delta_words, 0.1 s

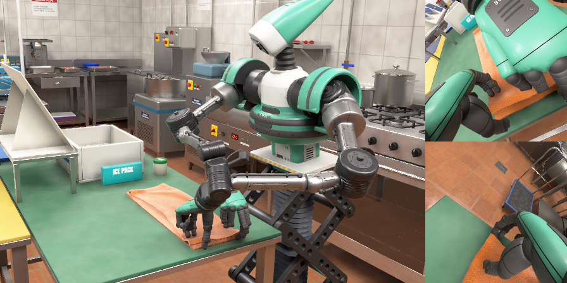R 72 526 1130, -3 100 5, 56 6 -83, 50, tips 15 14 124, 24 80 125, 6 80 125, -10 40 66, -22 39 59. L -23 526 1069, -2 100 5, 54 5 -84, 51, tips 15 -14 124, 24 -80 125, 6 -79 125, -10 -40 66, -21 -39 60. Base. Camera 548, 1 24 97, 100 -3 0

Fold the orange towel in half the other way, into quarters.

R down 7 tipaway 0 close 1t500500500i500500500r500500500l500500500 L down 8 tipaway 0t500501500i500500500r500499500l500500500 B500500500
